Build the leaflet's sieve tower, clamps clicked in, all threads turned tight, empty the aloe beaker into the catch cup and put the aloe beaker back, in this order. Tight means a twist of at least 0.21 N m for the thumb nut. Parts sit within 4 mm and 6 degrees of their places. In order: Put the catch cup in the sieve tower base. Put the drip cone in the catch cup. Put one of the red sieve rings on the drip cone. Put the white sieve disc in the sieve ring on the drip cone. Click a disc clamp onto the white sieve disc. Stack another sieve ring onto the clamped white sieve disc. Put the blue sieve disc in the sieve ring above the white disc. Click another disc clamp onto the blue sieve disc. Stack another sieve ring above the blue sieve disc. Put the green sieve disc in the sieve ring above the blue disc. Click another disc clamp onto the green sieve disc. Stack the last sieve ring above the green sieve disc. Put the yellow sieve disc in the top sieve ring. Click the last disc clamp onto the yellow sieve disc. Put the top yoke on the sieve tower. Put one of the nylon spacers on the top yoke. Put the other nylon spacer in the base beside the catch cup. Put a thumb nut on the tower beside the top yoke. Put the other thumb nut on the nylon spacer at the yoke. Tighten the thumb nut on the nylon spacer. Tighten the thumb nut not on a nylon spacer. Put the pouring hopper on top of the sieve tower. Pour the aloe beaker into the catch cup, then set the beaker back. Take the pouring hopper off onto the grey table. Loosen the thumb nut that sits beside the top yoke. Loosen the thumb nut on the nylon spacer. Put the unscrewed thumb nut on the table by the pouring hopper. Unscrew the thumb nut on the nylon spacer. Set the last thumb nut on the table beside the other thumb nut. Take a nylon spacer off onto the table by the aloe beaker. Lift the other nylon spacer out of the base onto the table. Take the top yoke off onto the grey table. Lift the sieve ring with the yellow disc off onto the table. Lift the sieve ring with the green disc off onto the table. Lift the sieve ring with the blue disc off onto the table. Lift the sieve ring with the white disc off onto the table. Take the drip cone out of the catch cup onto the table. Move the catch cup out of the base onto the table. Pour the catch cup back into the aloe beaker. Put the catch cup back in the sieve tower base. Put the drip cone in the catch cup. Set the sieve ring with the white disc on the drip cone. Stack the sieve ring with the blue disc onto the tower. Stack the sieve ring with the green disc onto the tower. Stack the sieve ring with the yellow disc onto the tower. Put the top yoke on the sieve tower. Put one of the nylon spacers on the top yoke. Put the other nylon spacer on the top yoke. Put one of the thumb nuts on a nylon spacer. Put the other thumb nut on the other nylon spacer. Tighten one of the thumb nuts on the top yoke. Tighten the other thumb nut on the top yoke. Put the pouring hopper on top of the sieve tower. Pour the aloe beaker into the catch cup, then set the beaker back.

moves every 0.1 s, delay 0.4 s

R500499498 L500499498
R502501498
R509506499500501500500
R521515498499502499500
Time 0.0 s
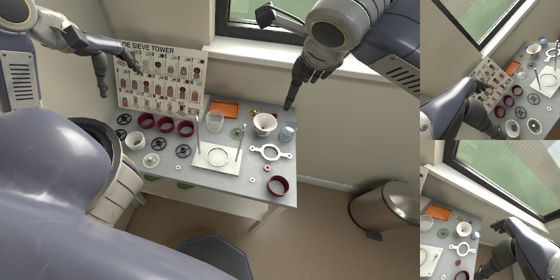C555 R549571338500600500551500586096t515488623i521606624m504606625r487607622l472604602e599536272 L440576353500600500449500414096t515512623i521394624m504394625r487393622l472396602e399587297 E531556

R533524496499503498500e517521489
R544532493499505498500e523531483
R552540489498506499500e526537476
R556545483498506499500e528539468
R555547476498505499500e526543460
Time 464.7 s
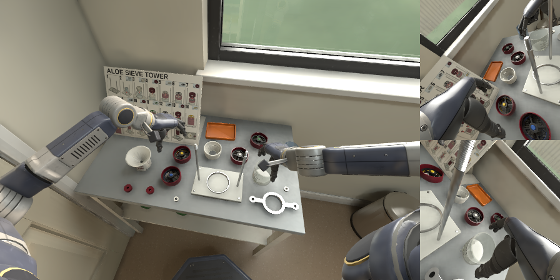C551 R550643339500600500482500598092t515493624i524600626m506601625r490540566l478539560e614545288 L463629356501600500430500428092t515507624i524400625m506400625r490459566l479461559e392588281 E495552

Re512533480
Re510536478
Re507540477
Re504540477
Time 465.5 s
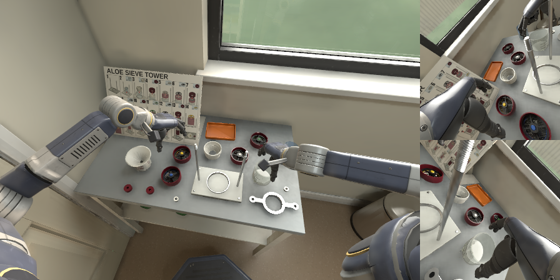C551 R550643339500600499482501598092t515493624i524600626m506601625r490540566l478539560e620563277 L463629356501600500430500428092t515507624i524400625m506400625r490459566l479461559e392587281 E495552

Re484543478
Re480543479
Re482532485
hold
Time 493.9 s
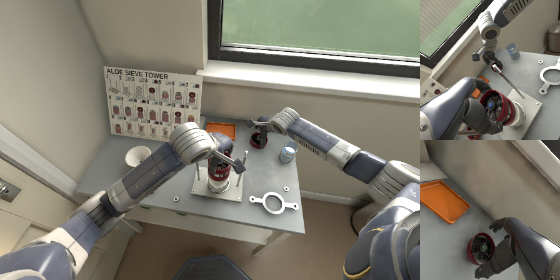C551 R553654383500600500500500600092t515493624i524600625m506600625r490540566l478539560e600590293 L506623331499600500447500415070t515495625i524411625m507410625r490457556l478458551e431613284 E495552

R498511498 L498507497
R498513498 L498508498
R498511498 L499508499
R499506498 L499508499e497501498
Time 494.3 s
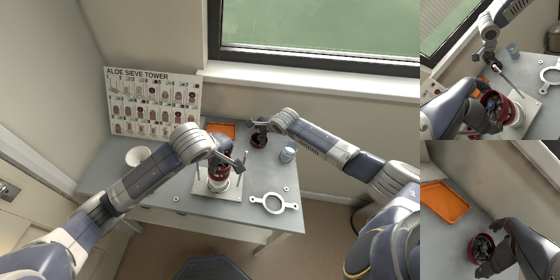C551 R553654383500600500499500600092t515493624i524600625m506600625r490540566l478539560e600590293 L506623331499600500447500415070t515495625i524411625m507410625r490457556l478458551e431613284 E495552

L499506499
hold
hold
hold
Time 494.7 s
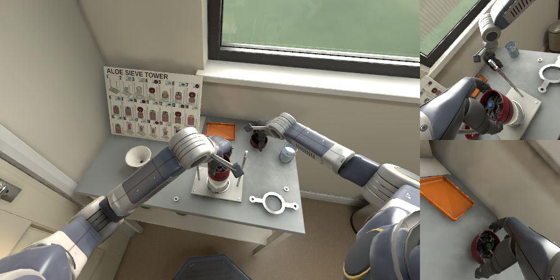C551 R552659382500600500499500600092t515493624i524600625m506600625r490540566l478539560e599592293 L506627331499600500447500415070t515495625i524411625m507410625r490457556l478458551e430615282 E495552

Rt500505500i500496500m500496500 Lt500492500i500504500m500504500
R499500499t500513500i500488500m500488500 Lt500497500i500501500m500501500
Ri500488500m500488500 L499498499t500501500i500499500m500499500
Rt500502500i500499500m500499500 L499494499t500502500i500498500m500498500
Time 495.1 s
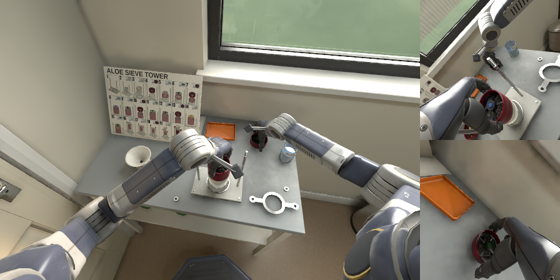C551 R552659382500600500499500600092t515493624i524600625m506600625r490540566l478539560e599592293 L506628331499600500447500415070t515496625i524411625m507410625r490457556l478458551e429615282 E495552

R500499499t500506500i500498500m500498500r500501498l501501498 L500482499t500503500i500497500m500496500
Rt500511501i500496501m500496500r500500497 L499469500t500504500i500496500m500495500
R500497499t500513500i500493500m500493499r500500497l501500497 L493462502t500508500i500491500m500491500r500500503l500502504
R499493499i500493500m500493499r500500497l501500497 L486462505t500507500r500501504l500501503
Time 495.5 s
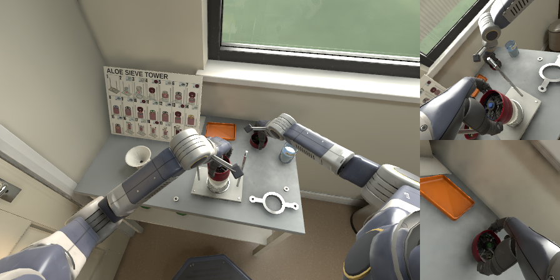C551 R552660382500600500499500600072t515503624i524590625m506591625r490540566l478539560e599593293 L506628331499600500447499415072t515497625i524410625m507409625r490457556l478458551e429615282 E495552

R497483497r500500497 L475475510500499500500r500502507l501502506
R493473494500499500500t501511500m500494500r500500497l500500498e507487502 L465490515r500501504l501500503
R486465485t501512500i499495500r500500497l500500498e508486502 L458505518r500500504l500500503
R478463477500499499500l500500498e507489500 L456517519500499499500r500500502l500500502
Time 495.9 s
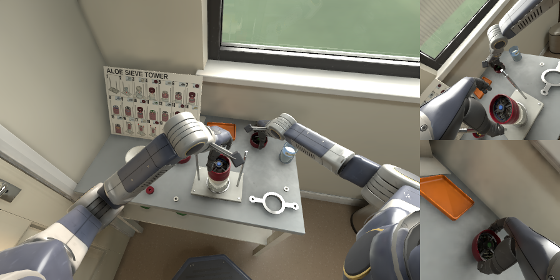C551 R552659382500600500499500600070t515505625i524590626m506591625r490540563l479539557e599593293 L504614332499600500447500415086t515504625i524402625m507402625r490458557l478459553e430610288 E495552

R473465472500498500500r500501497l500501498e504492501 L458527519r500500502
R471468470e502492503 L462532519500499500500r500500502
R471469469500498500500 L467537519r500500502l500500501
R471468470r500501499l500501498 L472540520500499500500r500501501e494510479
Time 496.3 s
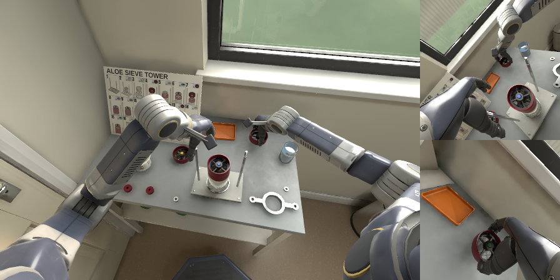C551 R548647378500600500498500600070t515505625i524589625m506590625r490540560l479539554e602588293 L489612339499600500448500415092t515506624i524400625m507399625r490459563l478460557e424609287 E495552

R472468470499499500500 L479542522r500501501
R472468470499498500500 L485543524501499500500l501501501
R471469469r499501499l500501499e491488517 L493543524501499500500
R471471468499498500500 L498540522
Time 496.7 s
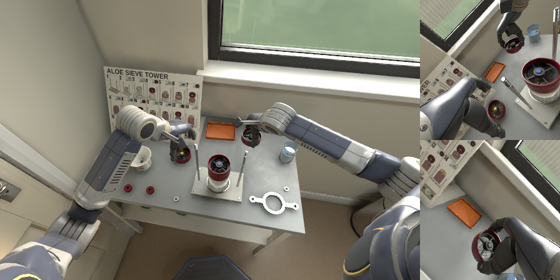C551 R537633365500600501495499600070t515505625i523590625m506590625r490541557l479540553e604585293 L473627347500600499449500414092t515506624i524400625m507399625r490459566l478460559e418615275 E495552

R469477465 L501530517501499500500
R468485463500499500500 L501519511
R468495464500498500500e476500520 L501508505
R471503467e475502517
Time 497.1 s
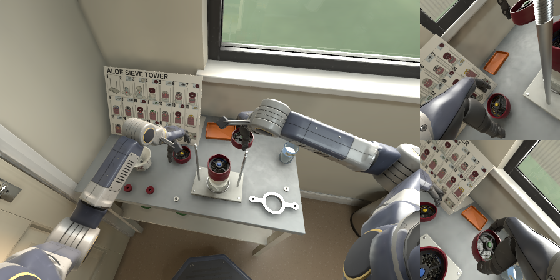C551 R524620352500600501493499600070t515505625i523590625m506590625r490542556l478542551e601581298 L468646358500600499450500413092t515506624i524400625m507399625r490460566l479461560e419618271 E495552

R479505474
R486503483499499500500
R494501492
R498500497
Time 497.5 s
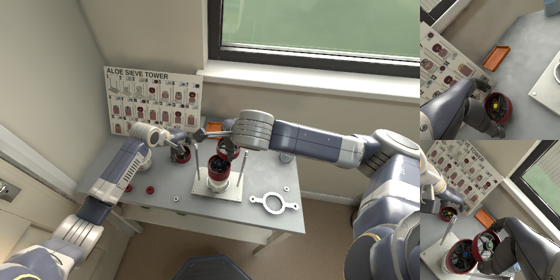C551 R511615337500600501491499600070t515505625i523590625m506590625r490542556l478542551e592580307 L468654362500600500451500413092t515506624i524400625m507399625r490460566l479461560e420618272 E495552

hold
hold
hold
hold
